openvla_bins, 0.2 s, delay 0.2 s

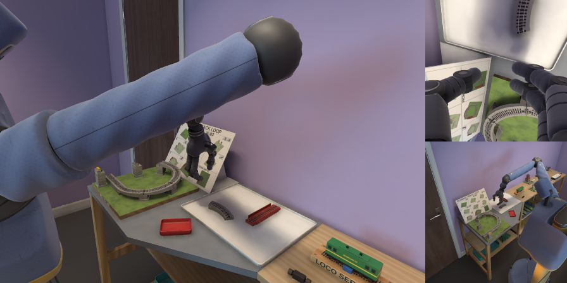R -37 122 1056, 13 83 55, -66 48 -58, 46, tips 0 -35 176, 15 34 178, -15 34 178. Camera 566, 2 -96 -29

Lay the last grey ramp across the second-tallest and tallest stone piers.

146 151 114 111 127 138 78 128 128 128 128 128 128 128 128 128
